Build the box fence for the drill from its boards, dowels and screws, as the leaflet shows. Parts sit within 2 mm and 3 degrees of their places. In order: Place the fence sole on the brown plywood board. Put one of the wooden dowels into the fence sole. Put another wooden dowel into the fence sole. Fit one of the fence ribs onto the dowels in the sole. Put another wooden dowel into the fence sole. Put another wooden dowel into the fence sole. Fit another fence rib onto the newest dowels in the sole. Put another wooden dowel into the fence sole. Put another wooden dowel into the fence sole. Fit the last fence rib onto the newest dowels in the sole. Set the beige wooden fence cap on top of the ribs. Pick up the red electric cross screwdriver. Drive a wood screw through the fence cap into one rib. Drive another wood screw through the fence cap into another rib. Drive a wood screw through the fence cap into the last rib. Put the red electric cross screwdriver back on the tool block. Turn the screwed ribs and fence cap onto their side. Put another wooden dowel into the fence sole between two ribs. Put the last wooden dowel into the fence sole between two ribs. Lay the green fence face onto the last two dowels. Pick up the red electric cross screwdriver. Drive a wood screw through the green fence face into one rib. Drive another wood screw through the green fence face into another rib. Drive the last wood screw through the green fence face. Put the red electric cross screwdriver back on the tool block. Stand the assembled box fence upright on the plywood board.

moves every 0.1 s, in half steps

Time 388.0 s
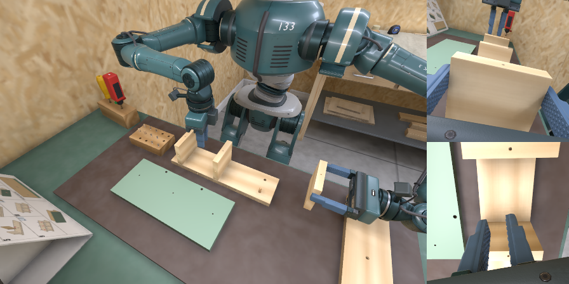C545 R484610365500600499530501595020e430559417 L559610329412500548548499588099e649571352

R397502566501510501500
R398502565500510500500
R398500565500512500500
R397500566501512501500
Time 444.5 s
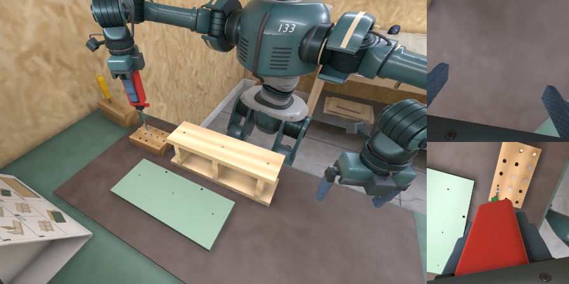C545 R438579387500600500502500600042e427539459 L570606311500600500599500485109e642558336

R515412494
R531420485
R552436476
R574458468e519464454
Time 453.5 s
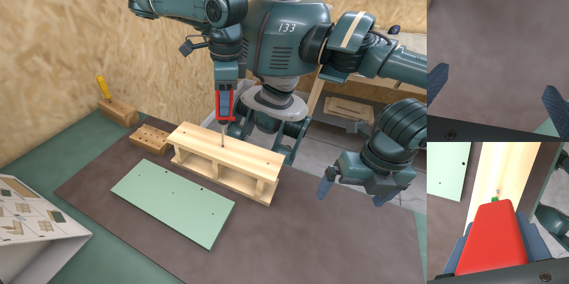C545 R503575359500600499500501600042e452526414 L570606312499600500599501485109e642558336

hold
R498524499
hold
R498524499
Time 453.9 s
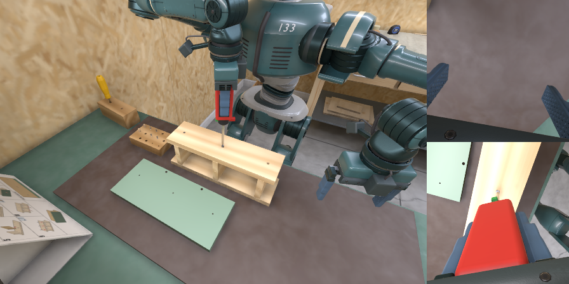C545 R503575359500600499500501600042e452526414 L570606312499600500599501485109e642558336

hold
R498526499
hold
hold
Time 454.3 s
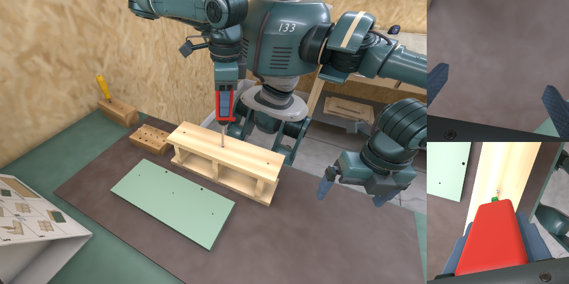C545 R503576359500600499500501600042e452526414 L570606312499600500599501485109e642558336

hold
R498526499
hold
R498526499
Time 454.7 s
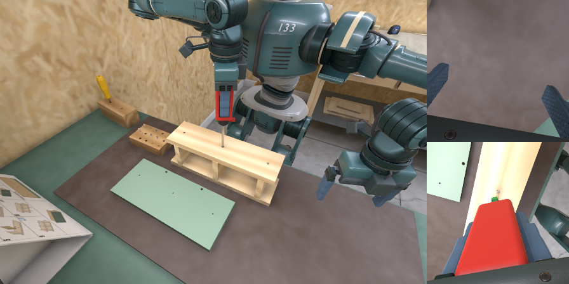C545 R503576359500600499500501600042e452526414 L570606312499600500599501485109e642558336

hold
R498526499
hold
R498526499
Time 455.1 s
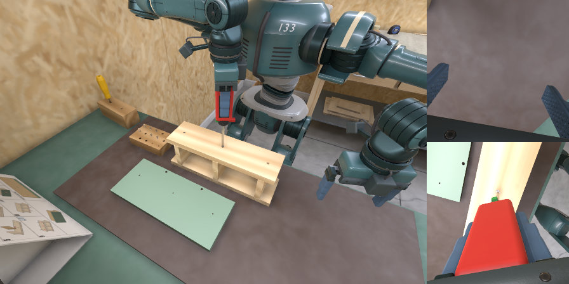C545 R503576359500600499500501600042e452527414 L570606312499600500599501485109e642558336

hold
R498528499
hold
hold
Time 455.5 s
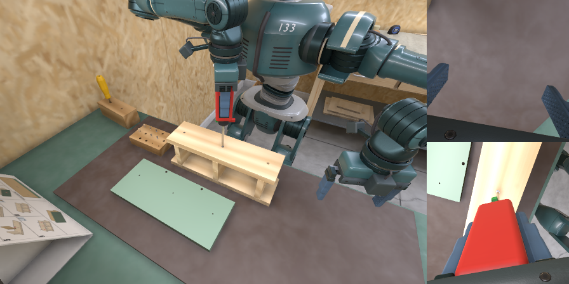C545 R503576359499600499500501600042e452527414 L570606312499600500599501485109e642558336

hold
hold
hold
hold
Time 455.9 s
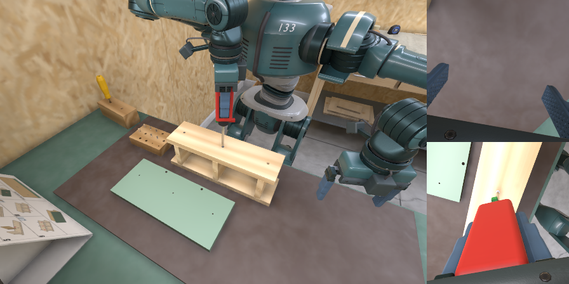C545 R503577359499600499500501600042e452527414 L570606312499600500599501485109e642558336

hold
hold
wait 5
R497526498
hold
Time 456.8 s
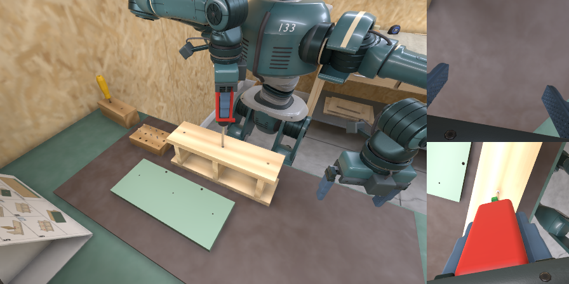C545 R503577359500600499499501600042e452527414 L570606312499600500599501485109e642558336

hold
R498526499
hold
hold
R498520499
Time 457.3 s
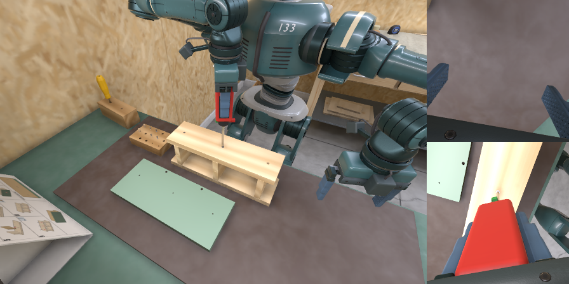C545 R503577359500600499499501600042e452527414 L570606312499600500599501485109e642558336

R498514499
R498500499
R498484499
R498462499
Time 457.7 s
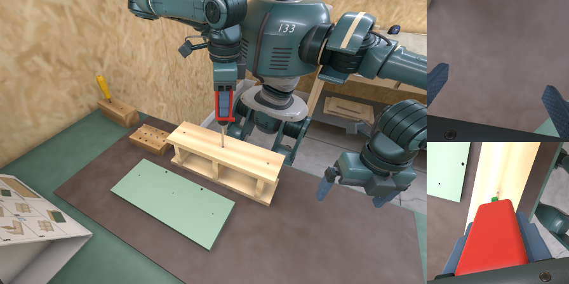C545 R502575359500600500502500600042e452526414 L570606311500600500599500485109e642558336

R500450500
R502466501
R500488500
hold
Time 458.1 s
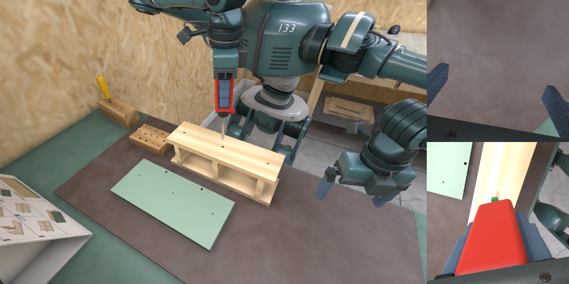C545 R502569359500600500501500600042e454523415 L570606311500600500599501485109e642558336

hold
B500500501
B500498511
B501494529
B501491545
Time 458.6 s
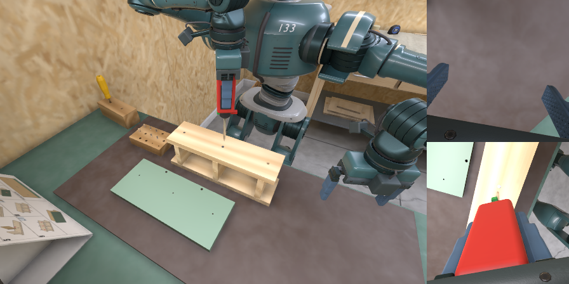C545 R504569358500600500499500600042e454523412 L572606312500600500599500487109e645558339

B501490552
B501491547
B501494532
hold
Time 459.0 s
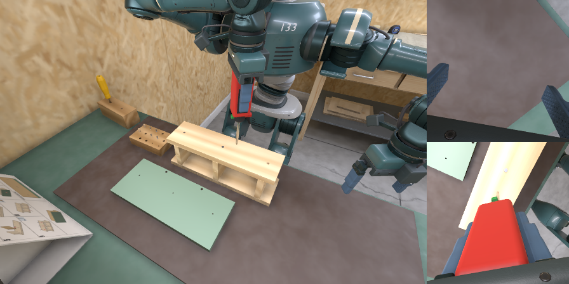C545 R513569354500600500485500599042e455523401 L587606318499600500600501502109e654558354

hold
hold
hold
hold
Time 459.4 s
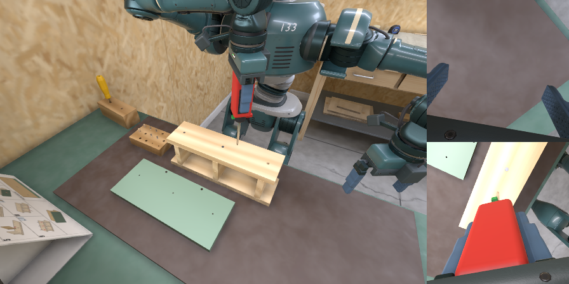C545 R513569354500600500485500599042e455523401 L587606318499600500600501502109e654558354

R487498507
R471500516500502500500
R444502531500504500500
R421502545500506500500
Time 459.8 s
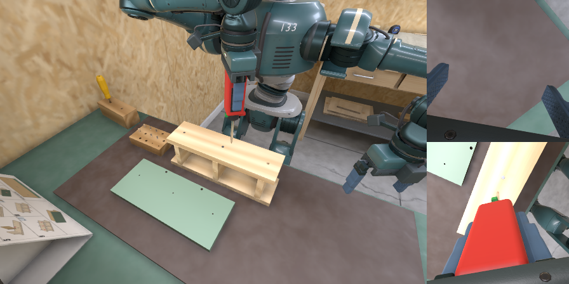C545 R509569356500600500485500599042e449524405 L588606318499600500600501502109e654558354

R407502553500508500500
R401504556500508500500
R400504557503506500500
R400504557503506500500
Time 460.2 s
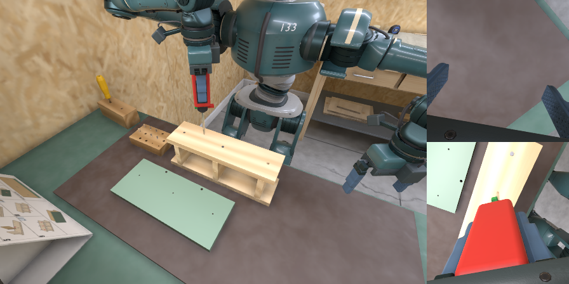C545 R489570367500600499491501600042e433527421 L587606318499600500600501502109e654558354

R398504556501508501500
R398504556500508500500
R400502557500506500500
R401504556501506501500
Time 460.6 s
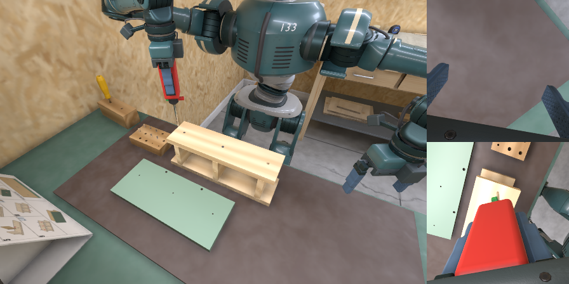C545 R464572381500600499496501600042e422533441 L587606318499600500600501502109e654558354

R407510553501506501500
R416522548500506500500
R431538538500506500500
R448554530
